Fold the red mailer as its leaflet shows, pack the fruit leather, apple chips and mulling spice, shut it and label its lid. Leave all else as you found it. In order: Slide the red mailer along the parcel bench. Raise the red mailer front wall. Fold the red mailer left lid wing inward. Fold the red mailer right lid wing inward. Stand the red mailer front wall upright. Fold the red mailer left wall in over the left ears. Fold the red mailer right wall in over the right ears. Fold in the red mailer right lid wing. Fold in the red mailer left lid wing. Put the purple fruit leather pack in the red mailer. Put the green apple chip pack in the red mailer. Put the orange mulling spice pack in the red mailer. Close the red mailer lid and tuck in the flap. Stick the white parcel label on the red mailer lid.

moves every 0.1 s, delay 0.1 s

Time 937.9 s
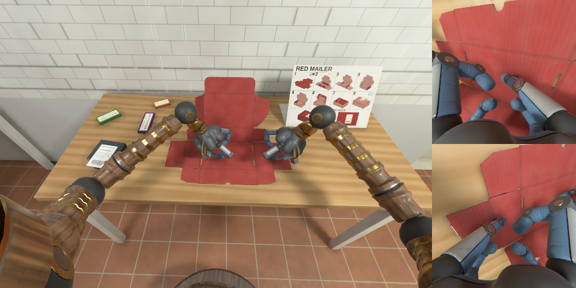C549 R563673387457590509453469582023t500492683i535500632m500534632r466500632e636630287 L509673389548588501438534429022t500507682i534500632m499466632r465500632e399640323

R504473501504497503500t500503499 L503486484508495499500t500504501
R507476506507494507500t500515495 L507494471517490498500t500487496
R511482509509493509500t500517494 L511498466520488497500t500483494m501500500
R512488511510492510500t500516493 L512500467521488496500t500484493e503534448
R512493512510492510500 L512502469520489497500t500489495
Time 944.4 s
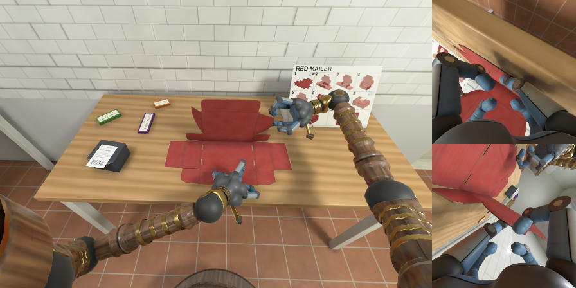C549 R556640405406531486468406506015t500500679i535500632m500534632r466500632e620623310 L526676358541560568469580449015t500500678i534500632m500466632r466500632e400662285

R490510474504482492500e495491511 Lt500528511
R490511479504482491500
R493509487502487492500 Lt500529511
R496504494501494496500
R499501498500498499500
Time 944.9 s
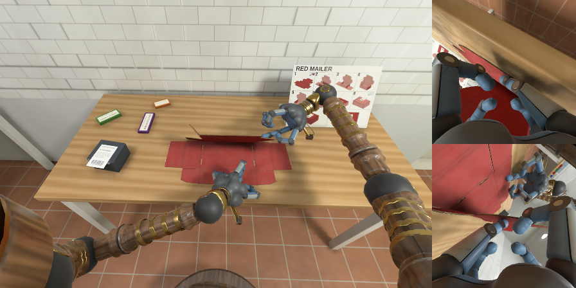C549 R553645392418545464456411490015t500500679i535500632m500534632r466500632e618619314 L526676358542560569469580449014t500499678i534500632m500466632r466500632e400662285

Lt500529511
Lt500528511
R496501500501496498500e498488510
R492504501503489494500t500499501e494471522 Lt500527511
R488506503505485492500e487464528
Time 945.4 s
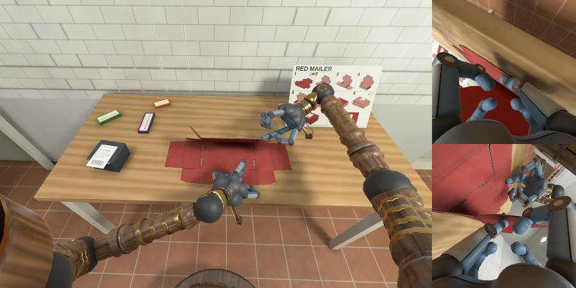C549 R552646391421547460454412487014t500500678i535500632m500534632r466500632e618617316 L526675358541560569469580449015t500500678i534500632m500466632r466500632e400662285

R485506504506485492500e481469527
R485507506508486493500t500498501
R485509508510486495500
R486511509512486497500 Lt500528511
R487513511513486498500t500498501
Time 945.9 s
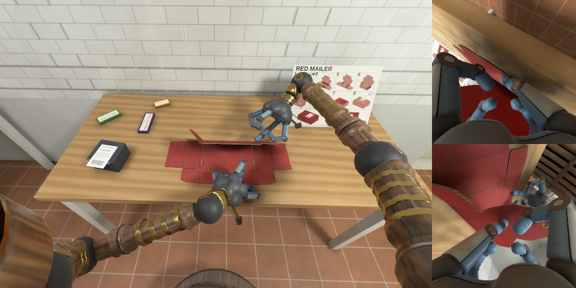C549 R546651394441562448451421462015t500500679i535500632m500534632r466500632e608603329 L526676358542559569469580449014t500499678i534500632m500466632r466500632e400662285

R490515513514486499500 Lt500529511
R493516514515487499500t500498500
R495515514515487500500
R497515512514487500500t500499500
R498511507510490500500t500499500
